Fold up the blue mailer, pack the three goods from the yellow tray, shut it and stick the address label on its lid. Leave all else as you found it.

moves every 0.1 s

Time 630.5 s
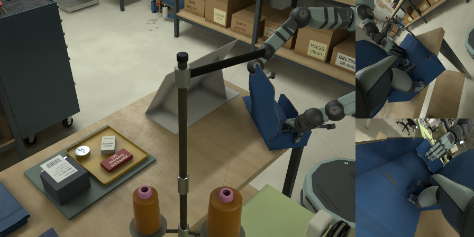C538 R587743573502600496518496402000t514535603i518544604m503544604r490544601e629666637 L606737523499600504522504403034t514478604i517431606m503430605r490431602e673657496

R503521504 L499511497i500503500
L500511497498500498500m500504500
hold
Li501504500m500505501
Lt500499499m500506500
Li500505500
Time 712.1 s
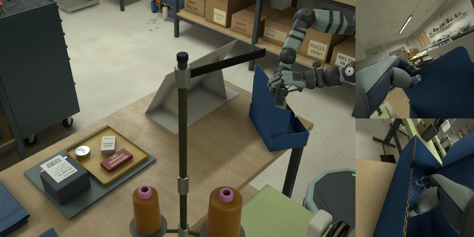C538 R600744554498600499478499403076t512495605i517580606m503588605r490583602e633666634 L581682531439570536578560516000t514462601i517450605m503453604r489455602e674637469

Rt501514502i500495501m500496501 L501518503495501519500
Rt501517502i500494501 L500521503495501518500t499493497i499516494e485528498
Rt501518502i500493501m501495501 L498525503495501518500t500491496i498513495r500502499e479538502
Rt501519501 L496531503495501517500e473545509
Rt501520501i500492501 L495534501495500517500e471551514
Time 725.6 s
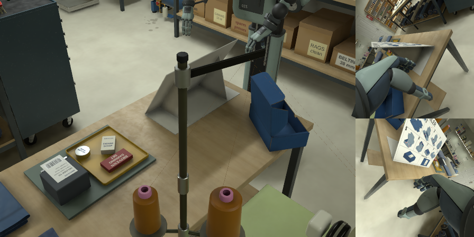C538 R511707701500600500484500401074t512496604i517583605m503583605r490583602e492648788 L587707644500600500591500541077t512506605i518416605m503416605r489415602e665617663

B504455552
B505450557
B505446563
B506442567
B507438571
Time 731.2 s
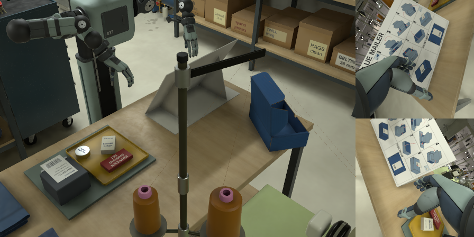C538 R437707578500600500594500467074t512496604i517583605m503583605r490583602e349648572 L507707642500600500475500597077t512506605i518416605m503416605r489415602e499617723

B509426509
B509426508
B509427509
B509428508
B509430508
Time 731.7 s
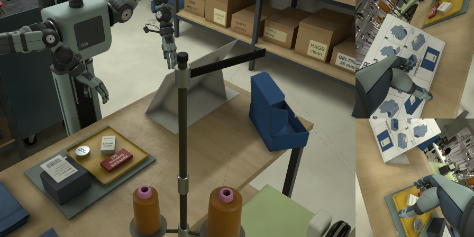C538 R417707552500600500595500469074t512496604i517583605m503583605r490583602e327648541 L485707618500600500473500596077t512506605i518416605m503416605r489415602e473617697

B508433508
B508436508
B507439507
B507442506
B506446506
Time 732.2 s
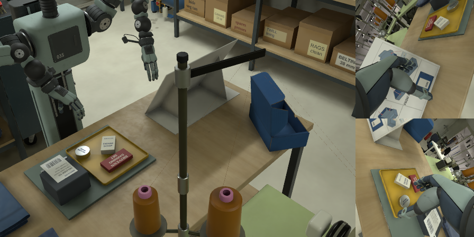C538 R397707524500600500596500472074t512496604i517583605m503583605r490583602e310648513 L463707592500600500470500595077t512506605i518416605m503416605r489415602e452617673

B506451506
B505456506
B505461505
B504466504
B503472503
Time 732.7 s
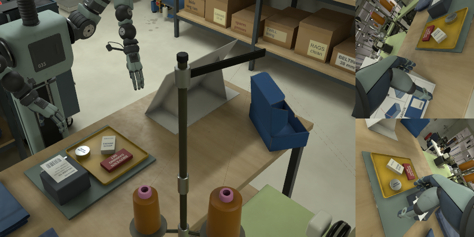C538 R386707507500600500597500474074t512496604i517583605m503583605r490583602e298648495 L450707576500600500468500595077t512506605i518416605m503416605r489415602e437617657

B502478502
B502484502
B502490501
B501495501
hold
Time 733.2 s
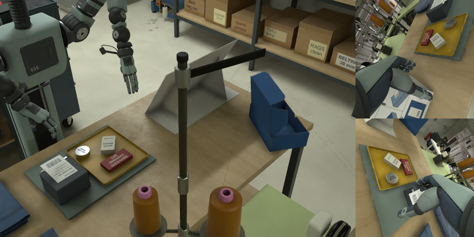C538 R382707501500600500597500475074t512496604i517583605m503583605r490583602e295648488 L446707571500600500468500595077t512506605i518416605m503416605r489415602e432617652

hold
hold
hold
hold
R517505508500496500500
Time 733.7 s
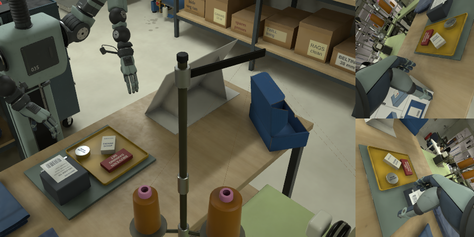C538 R382707501500600500597500475074t512496604i517583605m503583605r490583602e295648488 L446707571500600500467500595077t512506605i518416605m503416605r489415602e432617652

R536511517500493500500
R546514521500491500500
R546513521500491499500
R544513521500491499500
R543513521500491499500e549505503
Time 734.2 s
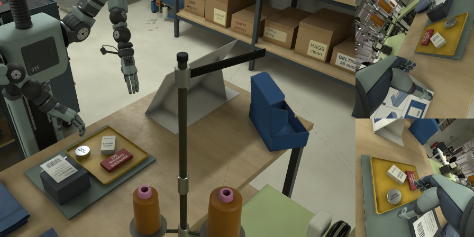C538 R401712509500600500599500488074t512496604i517583605m503583605r490583602e318645487 L447707571500600500467500595077t512506605i518416605m503416605r489415602e432617652

R544513521500491499500e549508506
R544513520500491499500e548509509
R544513520499491500500e546509512
R541512519499491499500
R526507513500494499500
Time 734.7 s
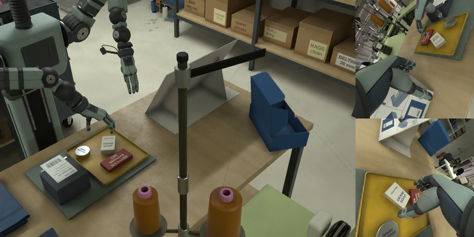C538 R427720520500600500600500506074t512496604i517583605m503583605r490583602e343649492 L447707571500600500467500595077t512506605i518416605m503416605r489415602e432617652

hold
hold
R497499499
hold
hold
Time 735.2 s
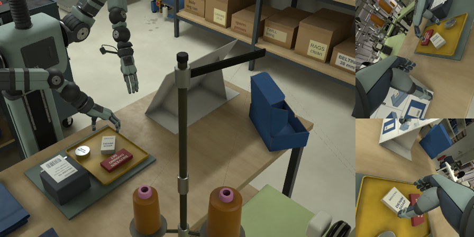C538 R429721521500600500600500508074t512496604i517583605m503583605r490583602e345650493 L446707571500600500467500595077t512506605i518416605m503416605r489415602e432617652

hold
R499500499
hold
hold
hold
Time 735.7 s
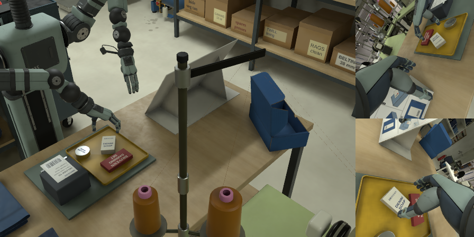C538 R429721521500600500600500508074t512496604i517583605m503583605r490583602e345650493 L446707571500600500467500595077t512506605i518416605m503416605r489415602e432617652

R499514500
R500527501500501500500
R500531501
R500524500
R499519500
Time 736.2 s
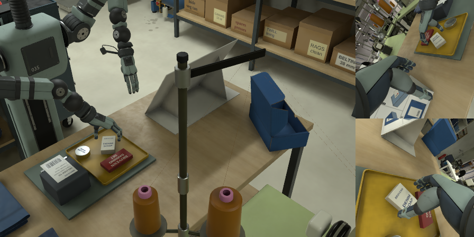C538 R430732521500600500600500507074t512496604i517583605m503583605r490583602e347656492 L447707571500600500467500595077t512506605i518416605m503416605r489415602e432617652

R498516501
R498515501
R498515500
R499509500
hold
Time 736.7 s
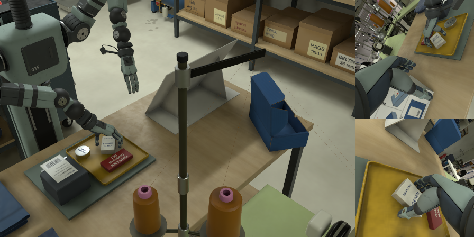C538 R430739521500600500600500507074t512496604i517583605m503583605r490583602e349660492 L446707571500600500467500595077t512506605i518416605m503416605r489415602e432617652

hold
Rt500502500i500497500m500499500r500499500
Rt500506500i500494500m500495500r500495500
Rt500509500i500491500m500492500r500492500
Rt500510500i500490500m500490500r500490500
Rt500510500i500489500m500489500r500489500
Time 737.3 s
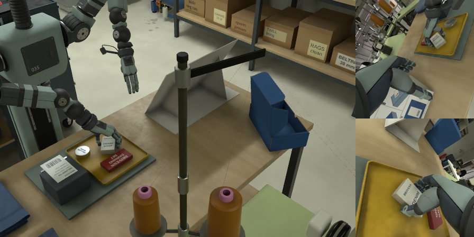C538 R430740521500600500600500507054t512506605i517572605m503574605r490574602e349660492 L446707571500600500467500595077t512506605i518416605m503416605r489415602e432617652

Rt500510500i500494500m500489500r500489500
Rt500499500i501500500m500495500r500495500
Rt500502500i500499500m500501500r500500499
Rt500508499i500496500m500501499
Rt500513499i500494500m500499499r500499500
Ri500494500m500497499r500499500
Rt500512499i500492499m500495499
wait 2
Rm501496500
R499499501
hold
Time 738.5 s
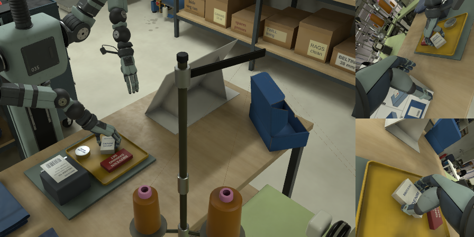C538 R430740521500600500600500507048t513509604i518569605m504569605r489570602e349660492 L446707571500600500467500595077t512506605i518416605m503416605r489415602e432617652

R499498501
hold
hold
hold
R499488499500501500500e499497500
R500478498500503500500e497491500
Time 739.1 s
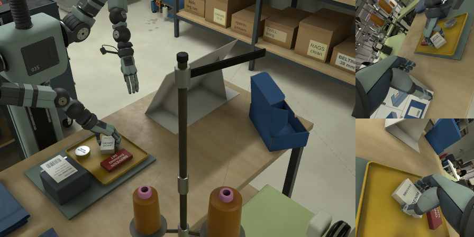C538 R430738521500600500600500506048t513509604i518569605m504569605r489570602e348659492 L446707571500600500467500595077t512506605i518416605m503416605r489415602e432617652

R504477493500509500500
R506484487500515500500
R508492484500518500500
R508496484500519500500
R508499485500520500500
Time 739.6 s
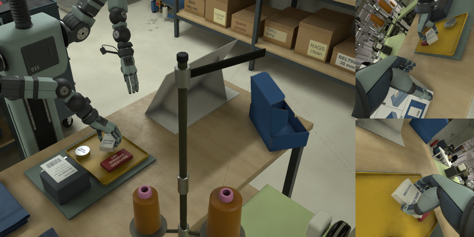C538 R433731515500600500598500481048t513509604i518569605m504569605r489570602e350655494 L446707571500600500467500595077t512506605i518416605m503416605r489415602e432617652

R508500484499520500500
R508500484499519500500
R507500485500519500500
R507500485500519500500
R508501484500519500500
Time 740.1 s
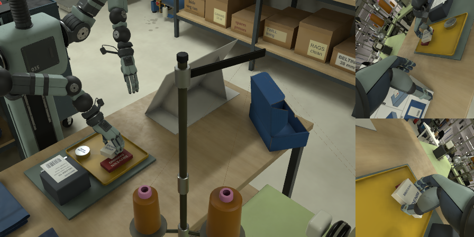C538 R437732507500600500587500451048t513509604i518569605m504569605r489570602e358655499 L446707571500600500467500595077t512506605i518416605m503416605r489415602e432617652

R509504482499518500500
R508506483499517500500e515512511
R505505489500511500500
hold
hold
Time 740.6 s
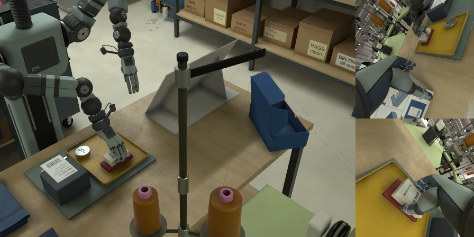C538 R441734500500600500571500430048t513509604i518568605m504569605r489570602e364659503 L447707571500600500467500595077t512506605i518416605m503416605r489415602e432617652

R498498500
hold
hold
R499501500
R499504500
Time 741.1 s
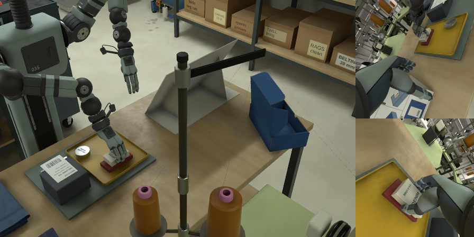C538 R441734500500600500572500430048t513509604i518568605m504569605r489570602e364659503 L447707571500600500467500595077t512506605i518416605m503416605r489415602e432617652

R498505500
R498504500
R498502500
R498502501t500509500i500495500m499497500r501499500
Rt500503500i500498500m500499500r500499500
Rt500499500i500501500m500501500r500501500
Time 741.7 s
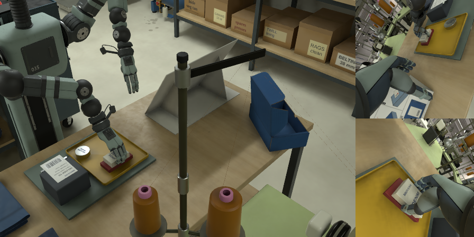C538 R441736500500600500572500430048t512508604i518569605m503569605r490570602e364660503 L446707571500600500467500595077t512506605i518416605m503416605r489415602e432617652

hold
Rt500499500i500501500m500501500r500502500
R499500500i500501500m500501500
Rt500497500i500503500m500503500r500503500
Rt500494500i500507500m500506500r500506500
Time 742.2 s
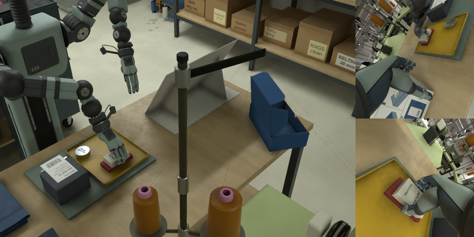C538 R441736500500600500572500430052t512506604i518571605m503571605r490571602e364660503 L447707571500600500467500595077t512506605i518416605m503416605r489415602e432617652

Rt500494500i500508500m500507500r500507500
hold
Rm500503500
hold
hold
R498503500
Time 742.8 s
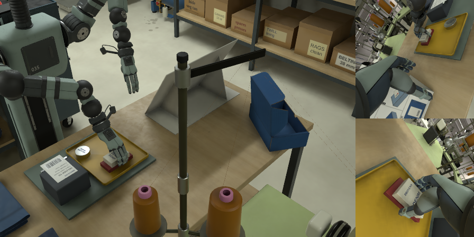C538 R441736500500600500572500430066t512500604i518579605m503579605r490579602e364660503 L446707571500600500467500595077t512506605i518416605m503416605r489415602e432617652

R498506500
R498508500
R499508500
hold
hold
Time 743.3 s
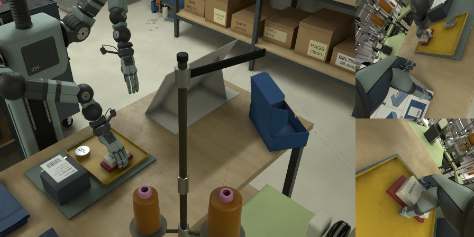C538 R441740500500600500572500430066t512500604i518579605m503579605r490579602e364662503 L446707571500600500467500595077t512506605i518416605m503416605r489415602e432617652

R498499501
Rt500504500i500495500m500497500r500496500
Rt500507500i500492500m500493500r500492500
Rt500510500i500489500m500490500r500490500
Rt500511500i500494500m500489500r500494500
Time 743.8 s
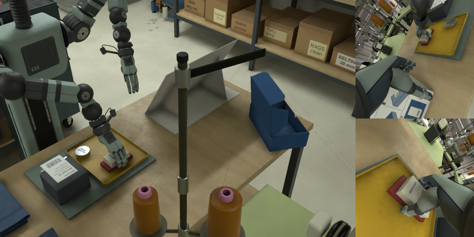C538 R441740500500600500572500430053t512506604i518571605m503572605r490571602e364662503 L446707571500600500467500595077t512506605i518416605m503416605r489415602e432617652

Rt500499500i500499500m500495500r500499500
Rt500503500i500498500m500500499
Rt501508500i500496500m500500499r500499500
Rt501513499i499493500m500498499r500498500
hold
Rt500513499i500493500m500496500
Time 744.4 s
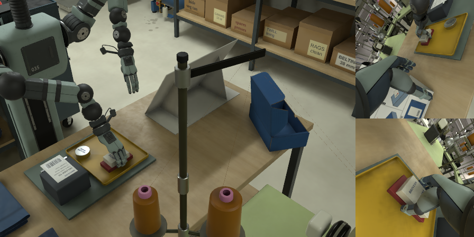C538 R441740500500600500572500430050t513507604i518570606m503570605r489570602e364662503 L446707571500600500467500595077t512506605i518416605m503416605r489415602e432617652

Ri500492500
hold
Rr500498500
R499494500
R499485500
R499474500
R499464500
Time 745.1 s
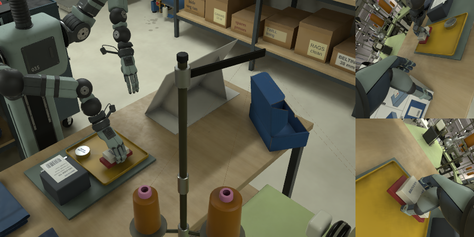C538 R441733500500600500572500430050t513507604i518570606m503570605r489570602e364659503 L447707571500600500467500595077t512506605i518416605m503416605r489415602e432617652

R492462500500499500500
R480466500500496500500
R469471499500494500500e470483481 L493501491
R463473498500492500500 L482505474500499499500
R461475498500492500500 L474508461500498499500
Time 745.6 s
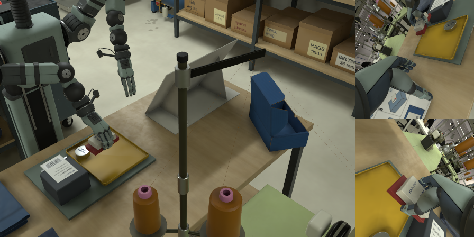C538 R429717500500600500578500437050t513507604i518570606m503570605r489570602e352648497 L442708565500600500467500594077t512506605i518416605m503416605r489415602e432615645

R460476498500492500500 L472509456
R459479498500492500500 L472509457500499500500
R458485497500492500500t499512499 L472509458500498500500
R456491496501492500500 L471509458
R455494494501492500500e450508486 L472509458499499500500
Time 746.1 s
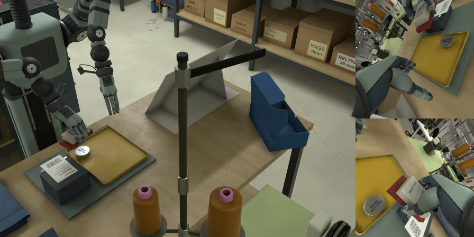C538 R407710498501600500586499449050t512507604i518570606m503570605r489570602e328644489 L427714542500600501464499593077t512506605i518416605m503416605r489415602e426613615

R455495493500492501500e449511489 L472510458499499500500
R455496493500492501500 L473510458499498499500
R455496494500492500500 L473509459
R456495495500492500500 L473508459499499500500
R456495495500492501500 L473509459499499500500
